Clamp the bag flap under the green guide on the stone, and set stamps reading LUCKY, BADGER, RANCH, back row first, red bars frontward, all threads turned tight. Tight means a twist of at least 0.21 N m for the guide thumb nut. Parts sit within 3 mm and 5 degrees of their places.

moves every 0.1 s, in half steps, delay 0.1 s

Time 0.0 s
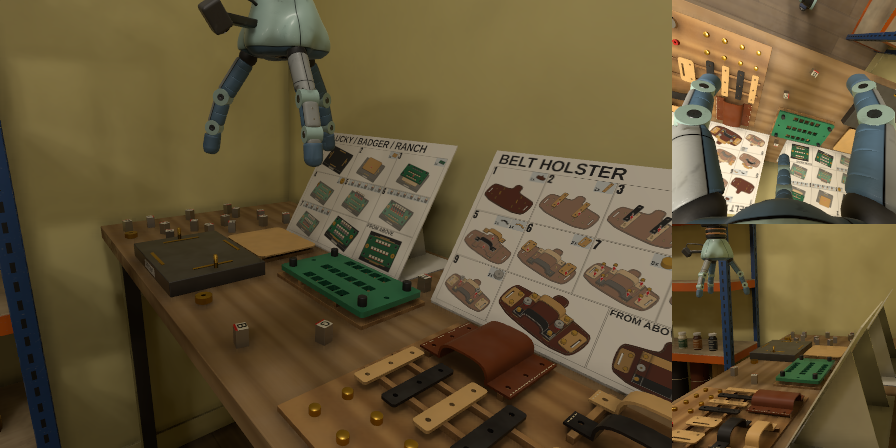C515 R488504369500600501456499590142t500418647i571541647m429541647e426424310

hold
Rt500498499i502501499m498501499
Rt500490495i509505495m491505495
Rt500481488i518510489m482510489
Rt500477483i521512484m479512484
Rt500482485i517510486m483510486
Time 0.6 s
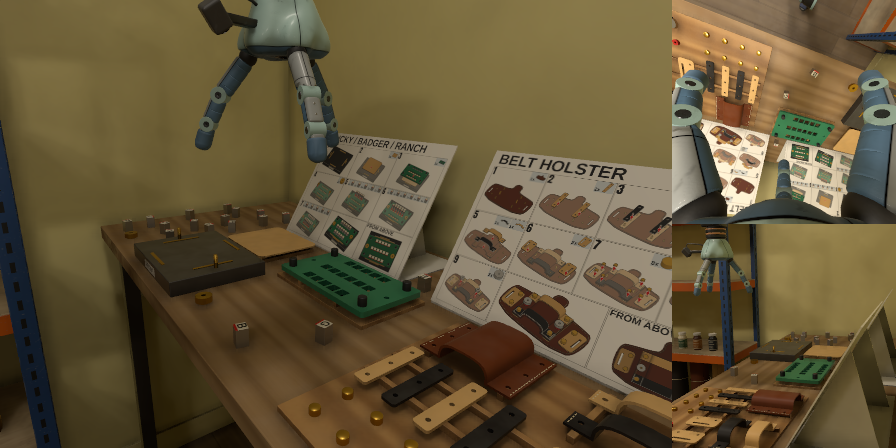C515 R488504369500600501456499590142t500405639i582547640m418547640e426424310

hold
hold
hold
hold
B504502502
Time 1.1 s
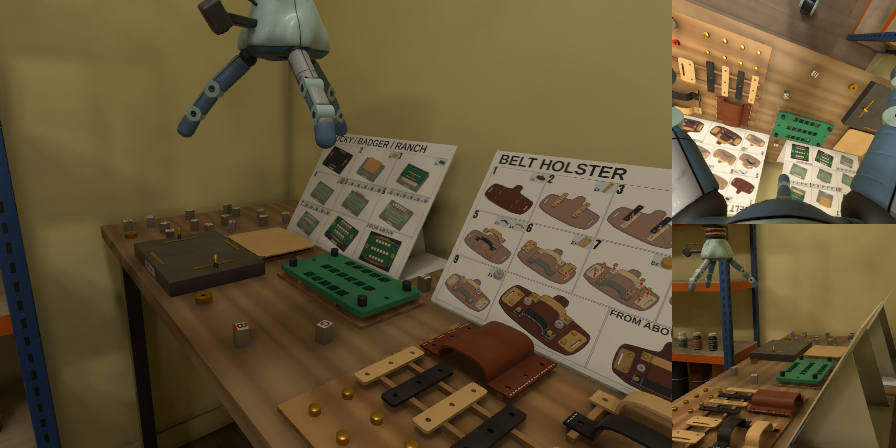C515 R488504369500600501456499590142t500391627i595555629m405555629e426424310

B513507508
B525513517
B537520524
B546525529
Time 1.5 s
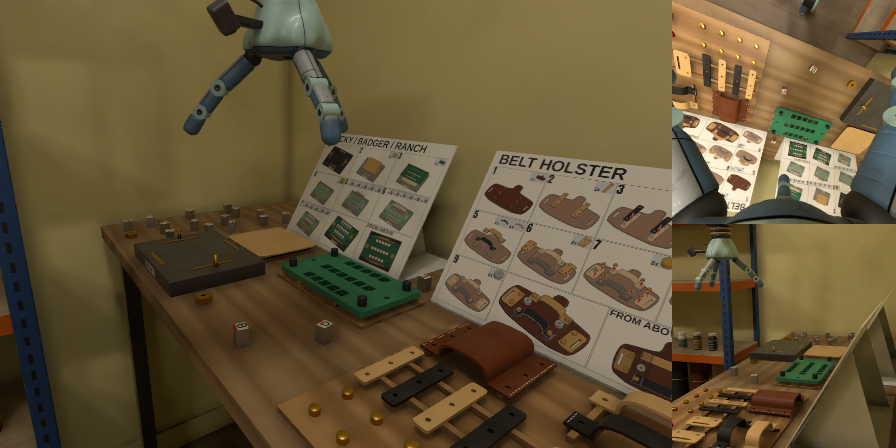C515 R489504375500600501454499589142t500391627i595555629m405555629e429424316

B551528533
B552528534
B550527533
B545524529
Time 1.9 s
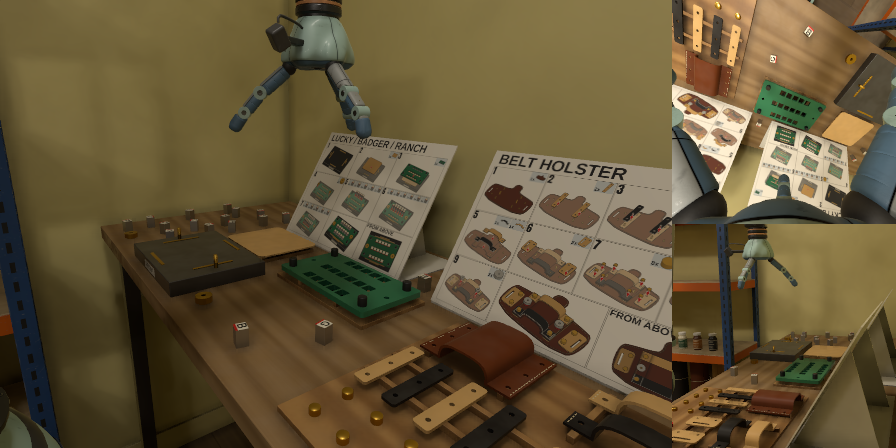C515 R496505403500600501446499584142t500391627i595555629m405555629e442424337

B536520524
B525514517
B512507508
hold
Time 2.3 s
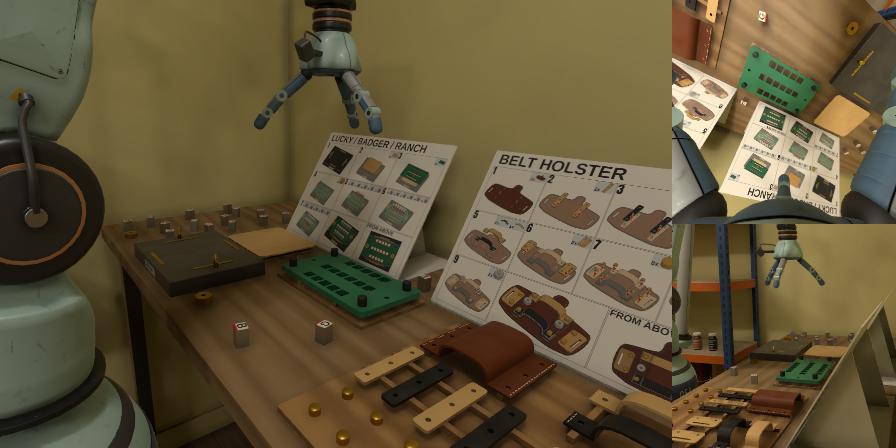C515 R499505425500600500440500580142t500391627i595555629m405555629e450424355

hold
hold
hold
hold
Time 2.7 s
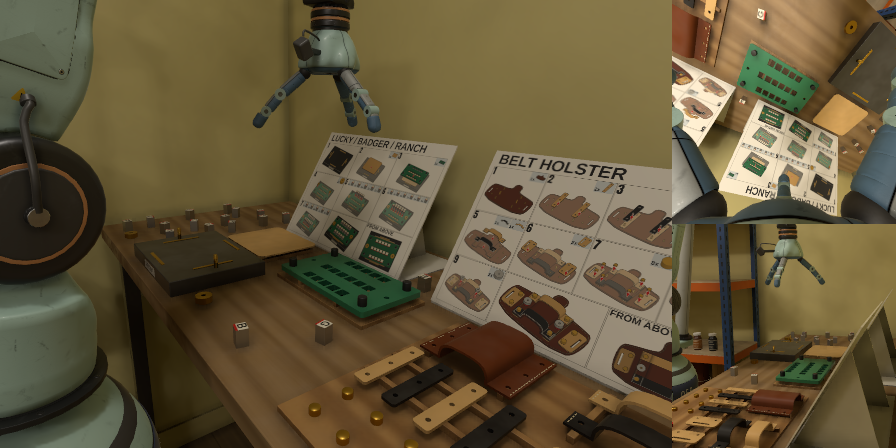C515 R498504424500600501439499580142t500391627i595555629m405555629e450424355

hold
hold
R493512516t500505504i495497503m505497503
R484528537500498500500
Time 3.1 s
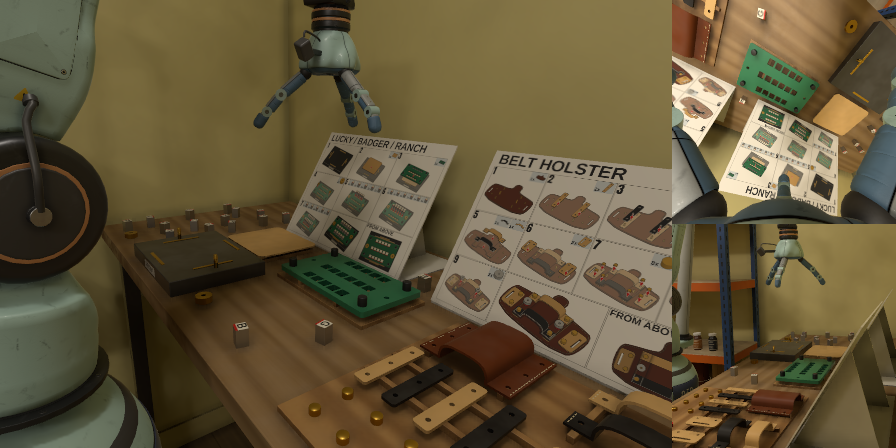C515 R499504425500600501439499580142t500391627i595555629m405555629e450424356

R473548559500496500500t500505504i495497503m505497503
R463564577500496500500t500505505i496498503m504498503
R457572590501496502500t500506504i492496506m508496506
R455576597503494500500t500503502i498499501m502499501
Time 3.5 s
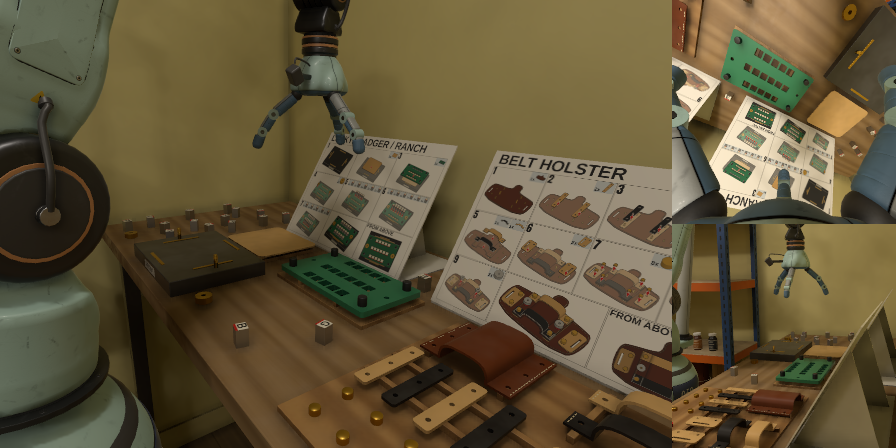C515 R493514437500600500438500578142t500397632i589551633m411551633e453427364

R455578597503494500500t500508504i489494506m511494506
R454578595503496500500t500499500i502501498m498501498
R454578595503496500500t500499500
R455576597503494500500
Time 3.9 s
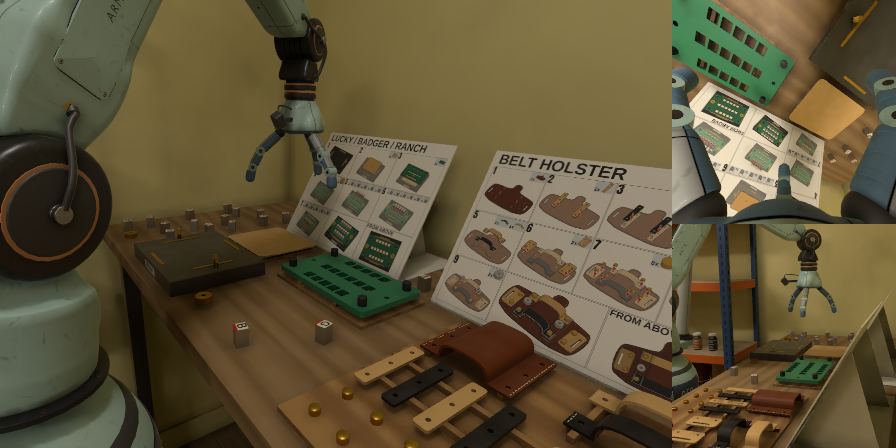C515 R483531458500600500435500576142t500403636i581547638m419547638e457436382

R457576595503494500500
R457576592503496500500
R459572588503496500500
R462564580503496500500
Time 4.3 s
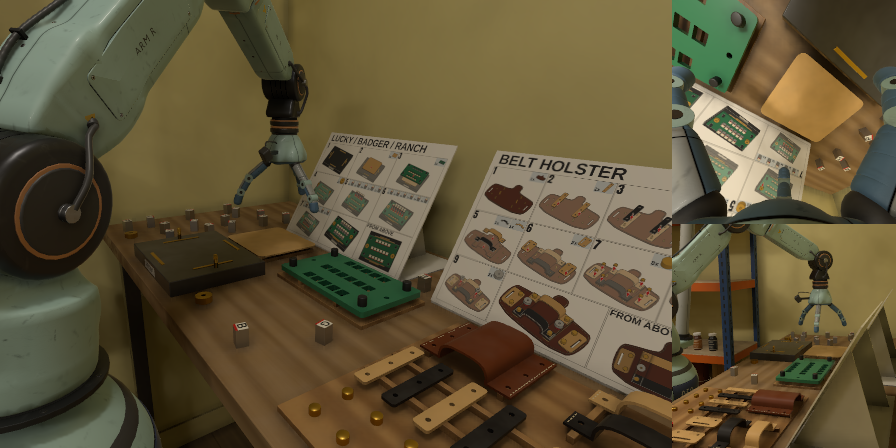C515 R473548478499600501432499573142t500401635i586550635m414550635e456449402

R473550559503496500500
R482534538
R492516519
hold
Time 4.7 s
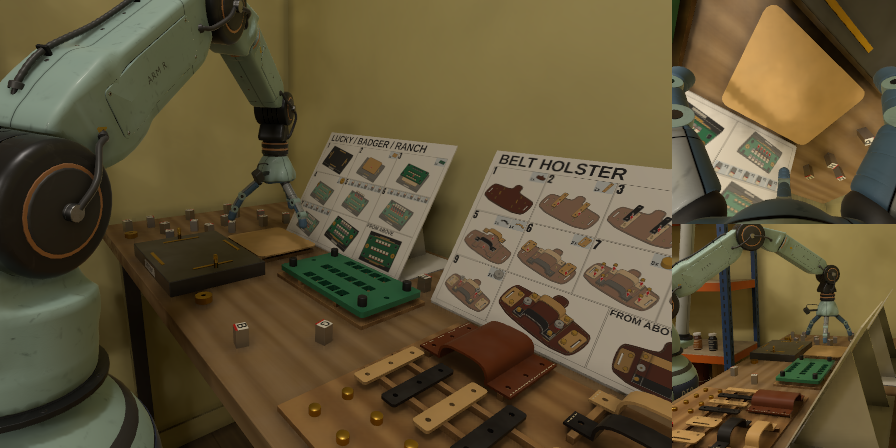C515 R467559492499600501430499571142t500401635i586550635m414550635e454462413

hold
hold
hold
R492506512500500497500
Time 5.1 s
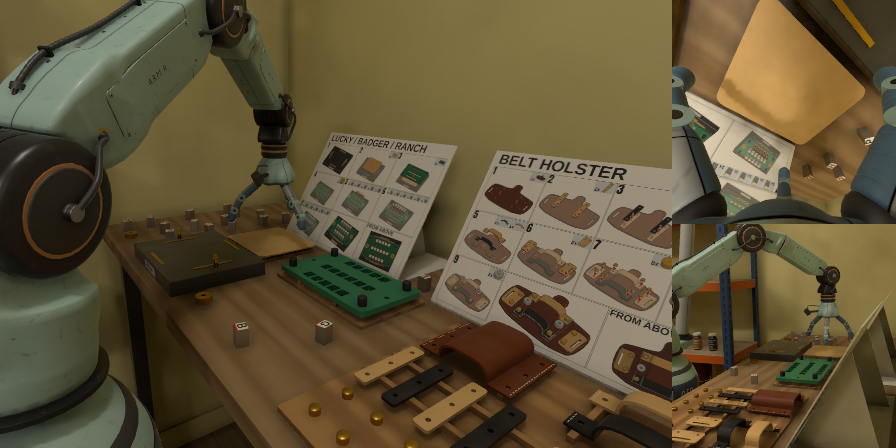C515 R467560493499600502430498571142t500401635i586550635m414550635e454462414

R482514525501500494500
R472522539502500493500
R467528545502500490500
R472530536
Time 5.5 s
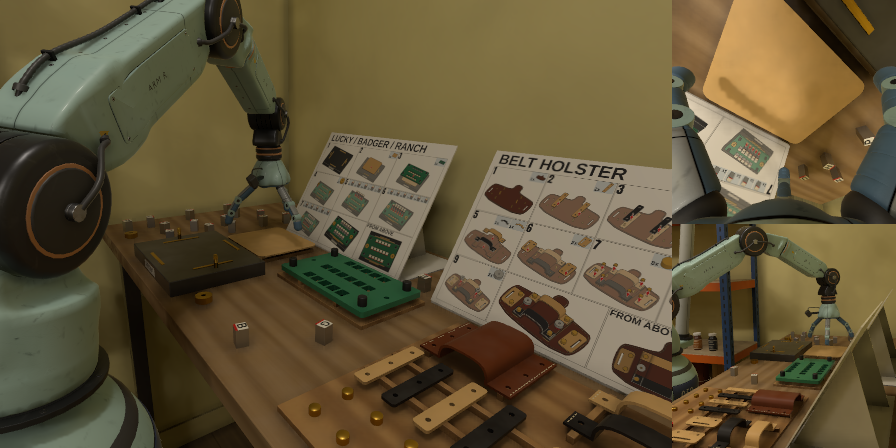C515 R463562498503600502430500571142t500401635i586550635m414550635e451467417

R484530521502500496500
R494528508
R498526501
R502518499
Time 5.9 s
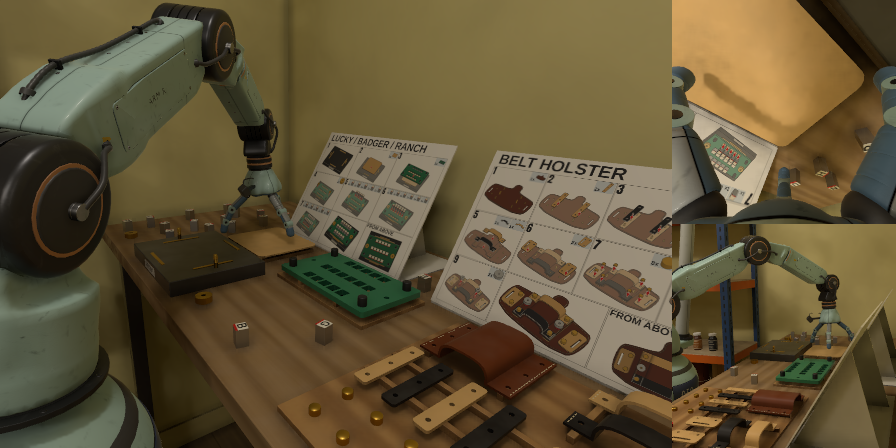C515 R459569503506600503430502571142t500401635i586550635m414550635e448474422

R503506500
R509500505
R515498509
R511500507
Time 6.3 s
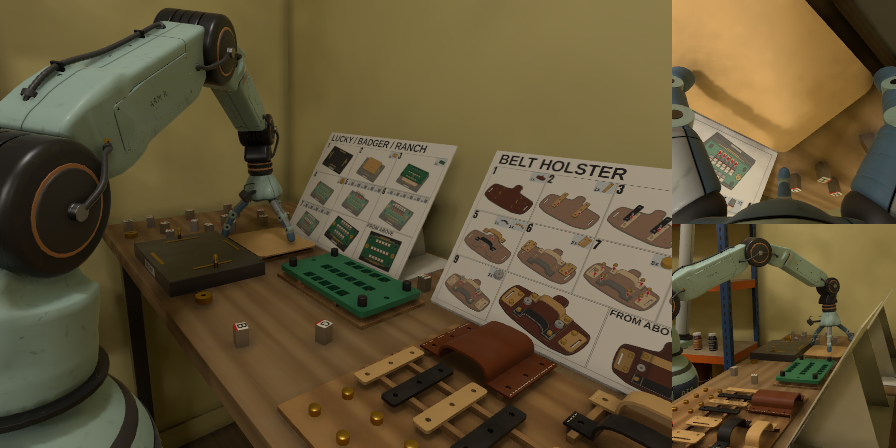C515 R460571504506600503430502571142t500401635i587550635m414550635e449475422

hold
hold
hold
hold
R497502490500506500500
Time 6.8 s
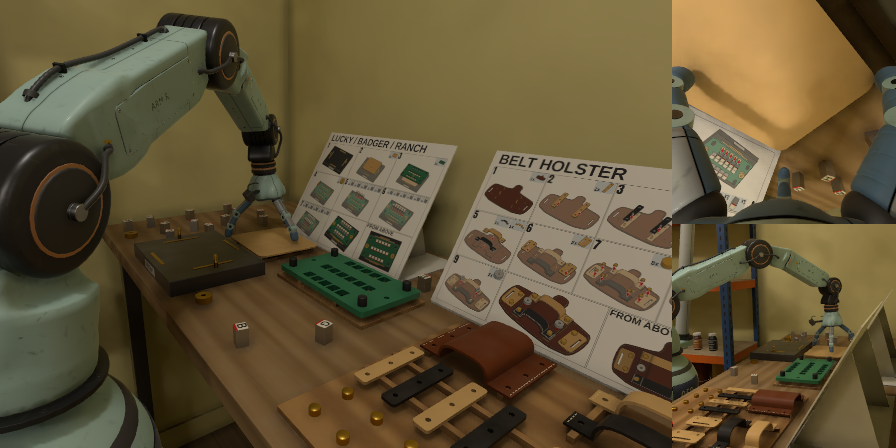C515 R462571504506600503430502571142t500401635i587550634m414550635e449476423

R497502477500508500500
R509502467500506500500
R522502461
R528502459500500503500
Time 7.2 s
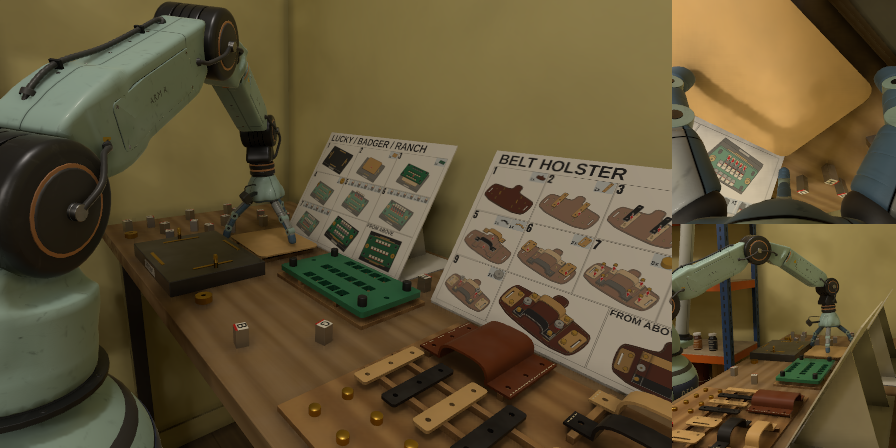C515 R462572500506600503433502574142t500401635i587550634m414550635e450472420

R528504461498500504500
R518510478496500508500
R508512494496500511500
R501508502498500507500
